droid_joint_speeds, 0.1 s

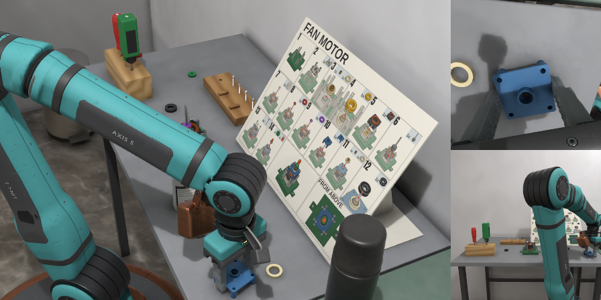R joints 61 -23 134 0 69 -153, 225 -296 25, 0 0 -100, -100 -3 0, 59. Camera -248 -828 889, 50 60 -62, 77 -64 0

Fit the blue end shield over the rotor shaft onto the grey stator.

[-0.12, -0.08, -0.19, -0.01, 0.27, 0.16, 0.58]
